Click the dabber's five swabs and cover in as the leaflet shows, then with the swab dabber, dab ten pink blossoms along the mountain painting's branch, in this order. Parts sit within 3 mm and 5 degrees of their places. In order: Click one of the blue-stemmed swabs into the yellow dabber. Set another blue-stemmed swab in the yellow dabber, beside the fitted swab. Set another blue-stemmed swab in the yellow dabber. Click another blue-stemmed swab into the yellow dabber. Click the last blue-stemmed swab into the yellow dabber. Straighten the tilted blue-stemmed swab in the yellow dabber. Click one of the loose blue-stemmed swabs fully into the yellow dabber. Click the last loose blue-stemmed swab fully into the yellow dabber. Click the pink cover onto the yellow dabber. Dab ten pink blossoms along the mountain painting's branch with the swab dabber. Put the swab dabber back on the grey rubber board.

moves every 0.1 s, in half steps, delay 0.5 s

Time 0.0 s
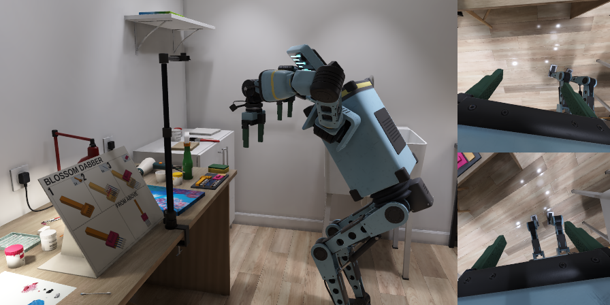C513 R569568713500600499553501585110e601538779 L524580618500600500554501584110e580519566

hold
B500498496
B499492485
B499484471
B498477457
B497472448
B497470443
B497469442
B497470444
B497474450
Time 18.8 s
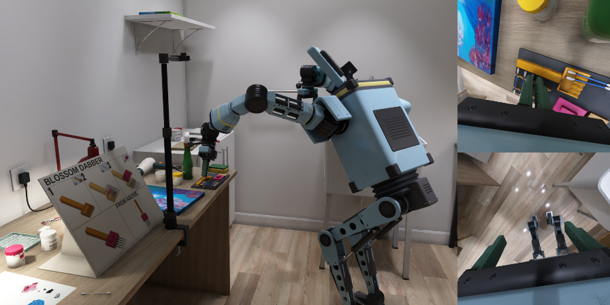C513 R605568757500600500579501562110e658538808 L472630676487591460528542586006e530539658

L496510497
hold
L498502500
hold
hold
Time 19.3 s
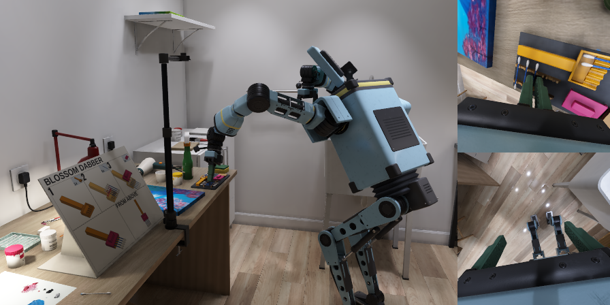C513 R605568757500600500579501562110e658538808 L478634672486591460529542586006e531538653

hold
L500500500500500500494
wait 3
L500496502
L501488504
L500478512500508500500
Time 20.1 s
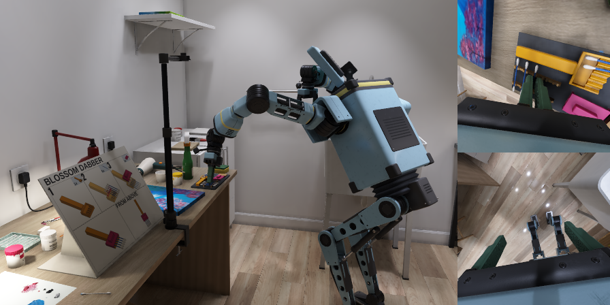C513 R605568757500600500579501562110e658538808 L477636672487591460529542586002e531539653

L498470524500522500500
L496472538500542500500
L494480550500566500500
L493490558500580500500e510484489
L493496560502582500500e508488487
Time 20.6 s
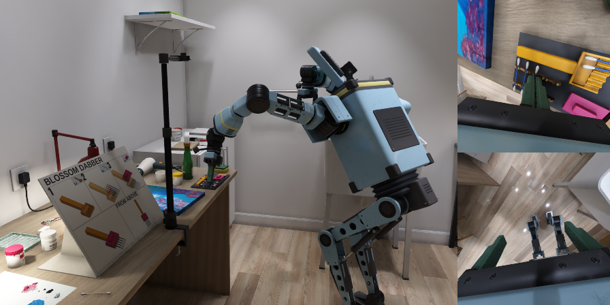C513 R605568757500600500579501562110e658538808 L477635672487591460529542586001e531538653

L491500557502582500500
L494504554500582500500
L494508552500582500500
L494510550500582498500
L496512540500572500500
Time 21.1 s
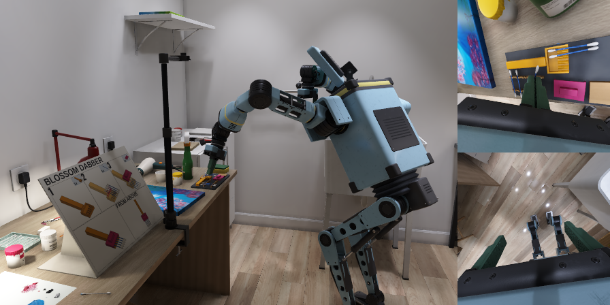C513 R605568757500600500579501562110e658538808 L476629685467590473570543558001e534533651

L496514524502554500500
L498512512502534500500
L499506504500514500500
hold
hold
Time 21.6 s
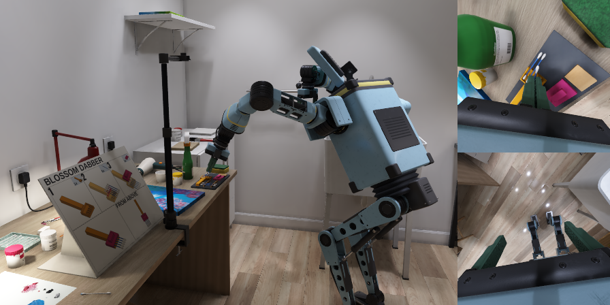C513 R605568757500600500579501562110e658538808 L475630698458591500591542498001e534536645

hold
L501508496
L503516492500502500500
L501516494
L498510498
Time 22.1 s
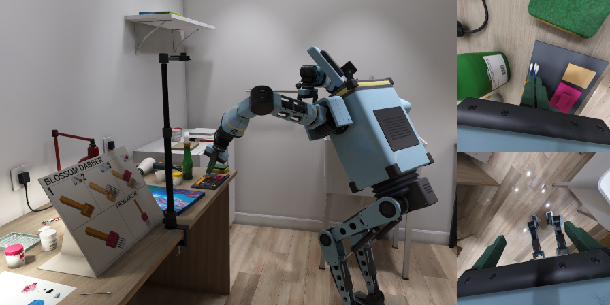C513 R605568757500600500579501562110e658538808 L474632701460591512587542473001e534539642

L498506498
L498504498
L498504500
L498506500
hold
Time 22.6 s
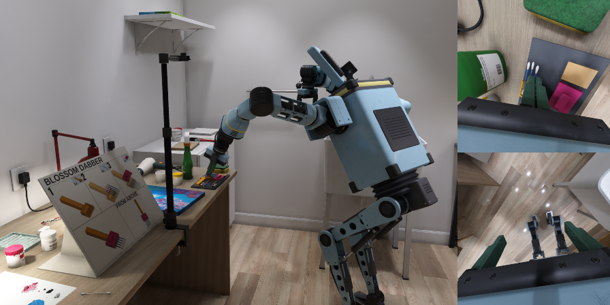C513 R605568757500600500579501562110e658538808 L474635700460591513586542473001e533541642

L500502500
hold
hold
hold
hold
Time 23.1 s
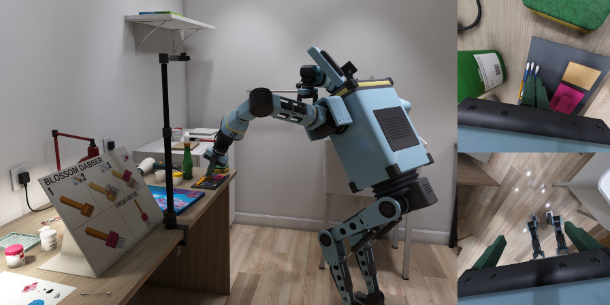C513 R605568757500600500579501562110e658538808 L474636700460591513586542473001e533542642

L500502500
L500504500
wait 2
L500502500
L500500500500500500510
L500500500500500500507
hold
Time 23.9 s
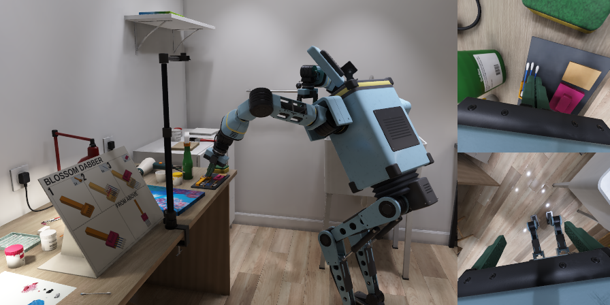C513 R605568757500600500579501562110e658538808 L474636700459591513586542473001e533542642

hold
L500500500
L506490501e504488501
L510480500500496500500
L504472488500482500500
L496472473500464500500
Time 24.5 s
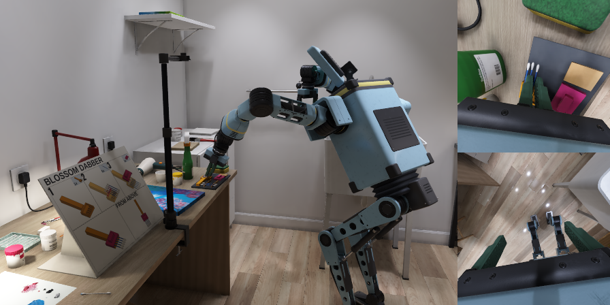C513 R605568757500600500579501562110e658538808 L474636700459591513586542473006e533542642

L490478460500444500500
L490486450500426500500
L488490446500418500500e495486532
L486492445498418500500e492490537
L488494448498418500500e491498535
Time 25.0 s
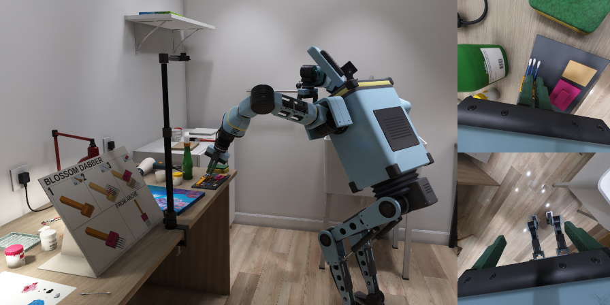C513 R605568757500600500579501562110e658538808 L475631698459591509589542482006e534539641

L490498448500416500500e489504535
L490500450500418500500
L489502456500422500500
L493506469498438500500
L497506483498456500500
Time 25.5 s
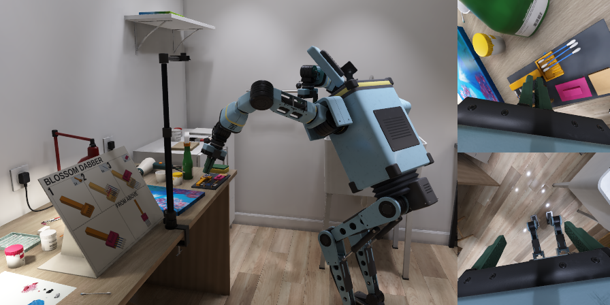C513 R605568757500600500579501562110e658538808 L472628684463591479579542544006e534535647

L499504494500478502500
hold
L500500498500500500500
hold
L502502498
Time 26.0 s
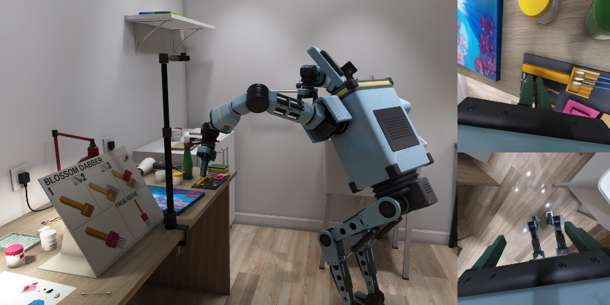C513 R605568757500600500579501562110e658538808 L469629673485591461533542584006e531538655

L516506488500502500500
L532512479500504500500
L536516479
L531518485500502500500
L518518491
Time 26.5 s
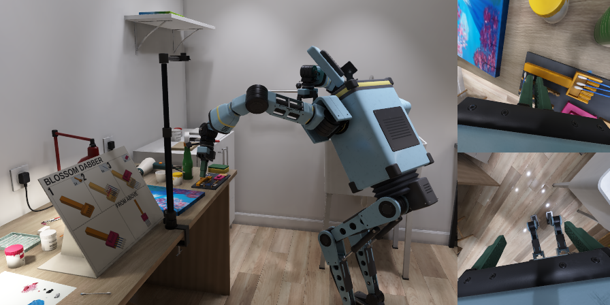C513 R605568757500600500579501562110e658538808 L469629673487591460528542586006e530539656

L505518493
L499514494
L496508497
L498504500
hold
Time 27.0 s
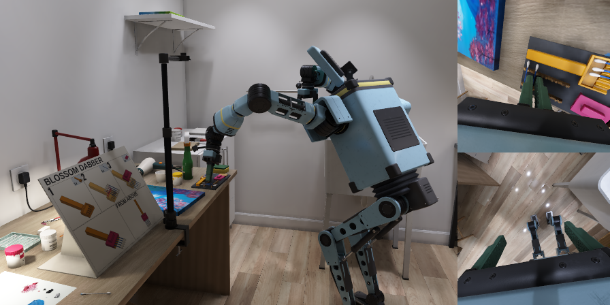C513 R605568757500600500579501562110e658538808 L476633668486591460529542586006e532538650

hold
L498500500500500500494
hold
L500500500
L502492502
L501484508500502500500
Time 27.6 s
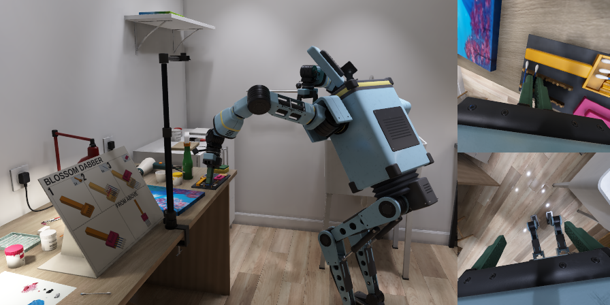C513 R605568757500600500579501562110e658538808 L476636667486591460529542586006e531540650

L501474520500514500500
L501470535500532500500e510474504
L500476551500554500500e510474504
L500484563500574500500e511478496
L500494565500582498500e507488491
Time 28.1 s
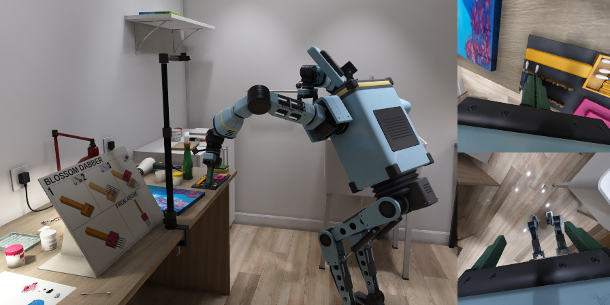C513 R605568757500600500579501562110e658538808 L476635667486591460529542586001e532539649

L498498562500582498500e506494485
L499502561502582500500e505502481
L501506561502582500500
L501510559500582500500
L500512553500580500500
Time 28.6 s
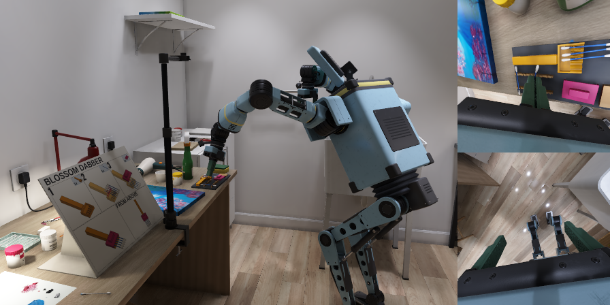C513 R605568757500600500579501562110e658538808 L476629678472590468560543568001e534533649

L499514534502564500500
L499512520502544500500
L501508508500522500500
L500504502
hold
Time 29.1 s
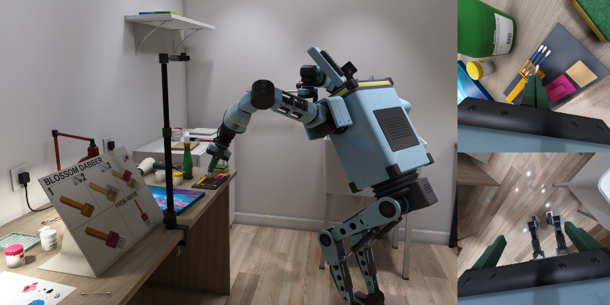C513 R605568757500600500579501562110e658538808 L477629695458591497591542505001e535534645

hold
L503508496
L503516492
L503516492
L498510498
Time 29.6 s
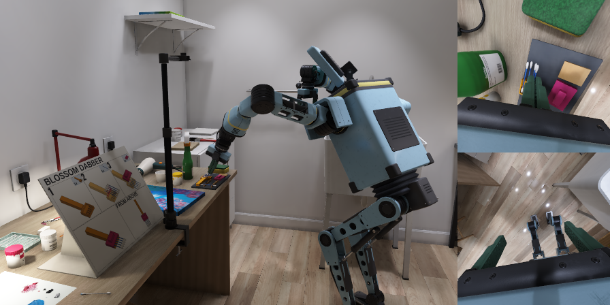C513 R605568757500600500579501562110e658538808 L476632700460591512587542473001e535538641

L498506500
L498502498
L498504498
L498506500
hold
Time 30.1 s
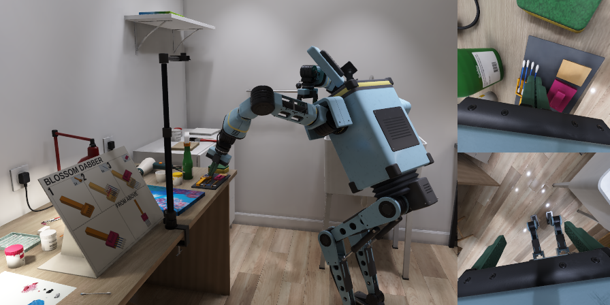C513 R605568757500600500579501562110e658538808 L477635699460591512587542473001e534539641

L500504500
hold
hold
L500502500
L500500500500500500510e502494502
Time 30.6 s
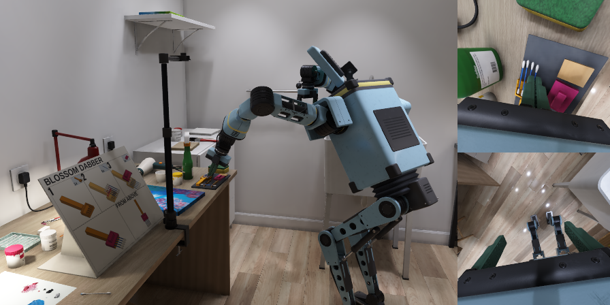C513 R605568757500600500579501562110e658538808 L476636699459591512587542473001e534540641

L500500500500500500507e502494502
L502498500e500498502
L506488501e505492495
L510478500500498500500e507488493
L502474486500484500500e509482495
L492474470500464500500
L485480455500442500500
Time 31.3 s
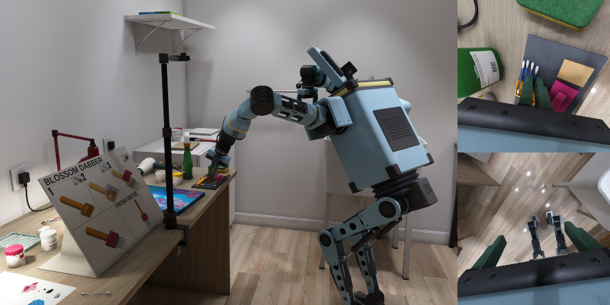C513 R605568757500600500579501562110e658538808 L476636699459591512587542473006e534540641

L481486442500426500500
L481490438500418500500e496490524
L481492438500416500500e493492529
L481496438498416500500e489502531
L481498440498418500500e485510530
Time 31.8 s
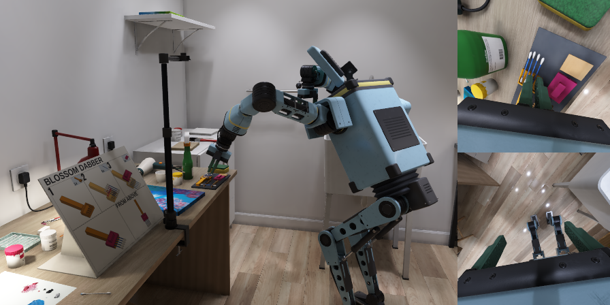C513 R605568757500600500579501562110e658538808 L476630694458591505590542490006e536536640

L483502443500418500500e483516532
L483502451500420500500
L489506466498436500500
L495506481498458500500
L497504491500480502500
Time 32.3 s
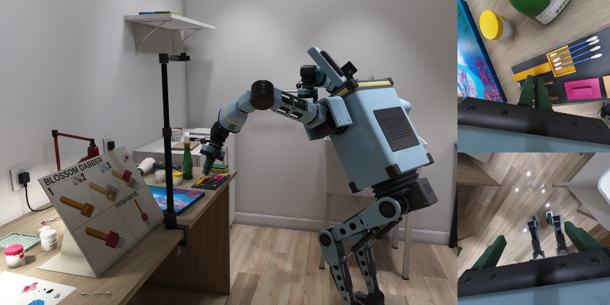C513 R605568757500600500579501562110e658538808 L471628676469591471566542562006e534535648

L499500496500494502500
L500500498
L500500500500500500500
L502502498
L516508488500502500500
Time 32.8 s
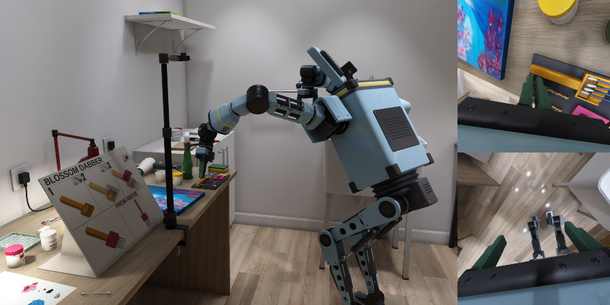C513 R605568757500600500579501562110e658538808 L468629669487591460528542586006e530540654

L530514478500506500500
L533516481
L528516486
L518518489
L505518493
L499514496
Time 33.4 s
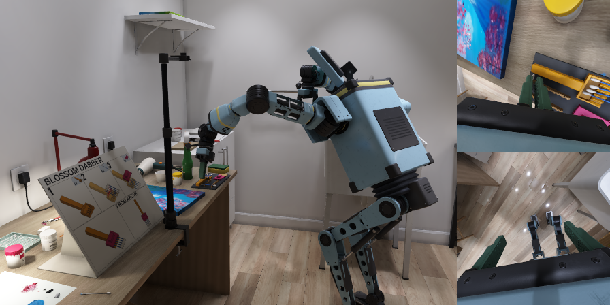C513 R605568757500600500579501562110e658538808 L469630667487591460528542586006e531539652

L496508497
L498504498
L500502500
hold
hold
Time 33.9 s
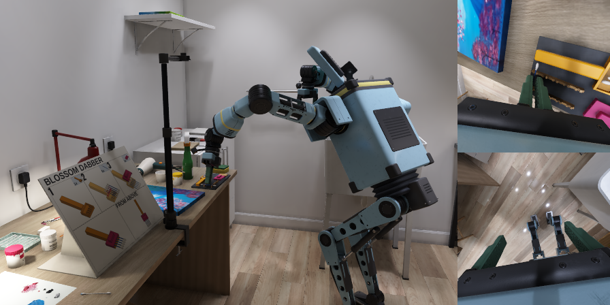C513 R605568757500600500579501562110e658538808 L475634663486591460529542586006e532539647

L498500500500500498494
hold
L500502500500500500500
hold
L500498502
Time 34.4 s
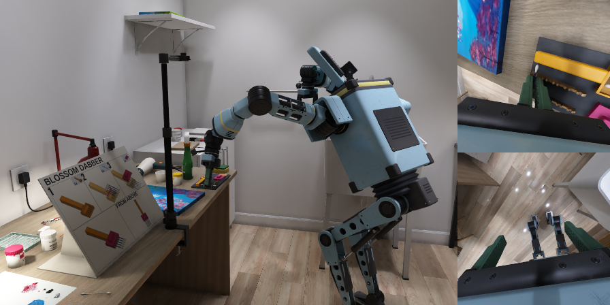C513 R605568757500600500579501562110e658538808 L475636663486591460529542586006e532540647

L501492504
L503484509500502500500
L503474521500514500500
L504470537500532500500e510472504
L506474556500554500500e512470502
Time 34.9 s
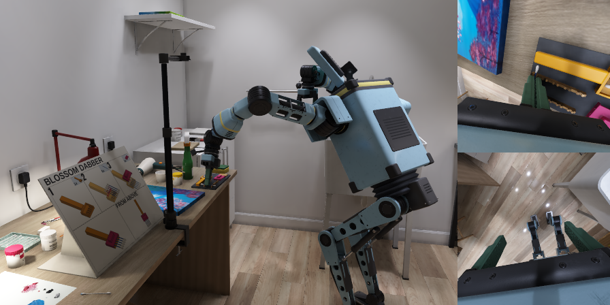C513 R605568757500600500579501562110e658538808 L475636663486591460529542586001e532540647

L506484568500572500500e512474498
L507492572502582500500e511480494
L507498572502584500500
L507502570500582500500
L508506568500582500500
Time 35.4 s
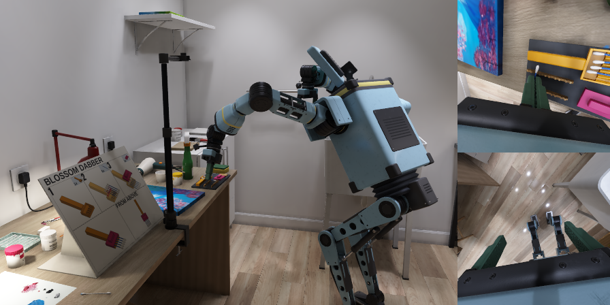C513 R605568757500600500579501562110e658538808 L475630669480591463544542579001e533536647

L506510564500582498500
L506512556502580498500
L504514539502564500500
L503514523500542502500e499510492
L500508510500522500500e498506498
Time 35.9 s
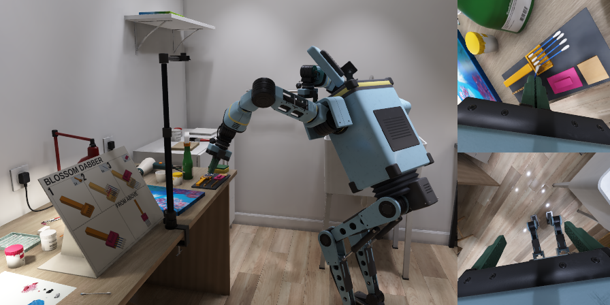C513 R605568757500600500579501562110e658538808 L478629690458590491588543519001e536532645

L500502502e500500498
hold
hold
L501510496
L501518492
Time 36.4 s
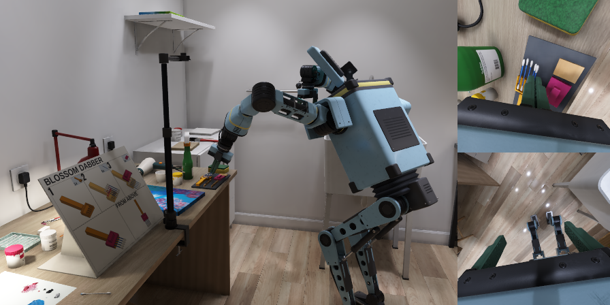C513 R605568757500600500579501562110e658538808 L479632699460591512587542473001e535536641

L499516494
L498510498
L498506500
hold
L498504500
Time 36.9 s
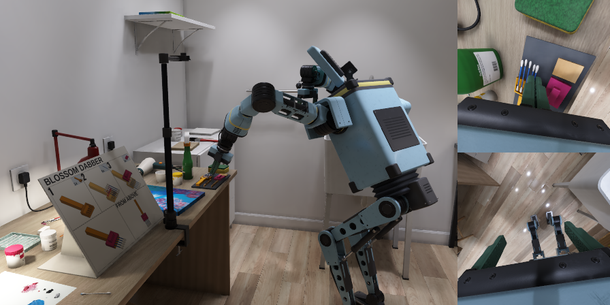C513 R605568757500600500579501562110e658538808 L479634698460591512587542473001e535537641

L498506500
hold
hold
hold
L500502500
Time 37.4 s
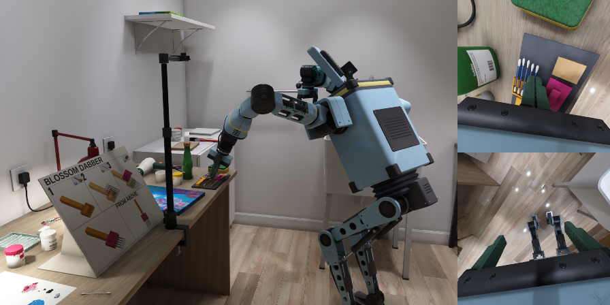C513 R605568757500600500579501562110e658538808 L479635698460591512587542473001e535538641

L500500500500500500510
L500500500500500500507
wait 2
L502498500
L506488501
L510476500500502498519
L515464496504506486500
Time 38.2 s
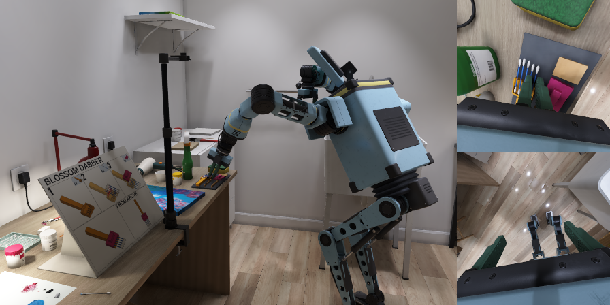C513 R605568757500600500579501562110e658538808 L478636698460591512587542473006e535538641

L519458493510508473500
L524470490519512458500e515550431
L530484490523516445500e504590434
L531494493523516445500e496588461
L523500495519512456500e492570485
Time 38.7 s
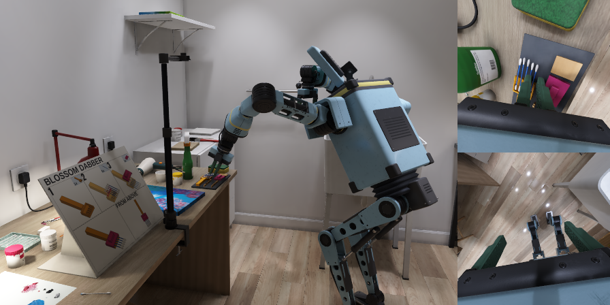C513 R605568757500600500579501562110e658538808 L480632698461591513587541472018e536537640

L513504496513506472500e492548497
L505504495504502486500
hold
hold
hold
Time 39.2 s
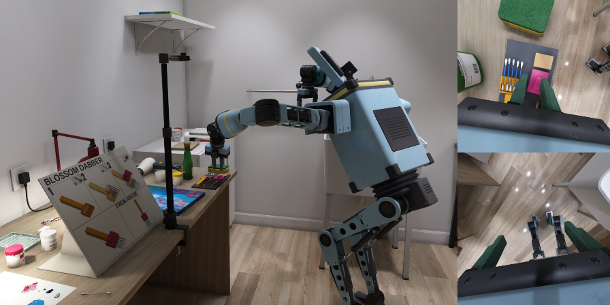C513 R605568757500600500579501562110e658538808 L487626695504595532594508466025e538550626

L496496501504478499475e507484493
L490492502509454497500
L479490503512434500500
L471496502514420500500
L467498501516416502500e516438504
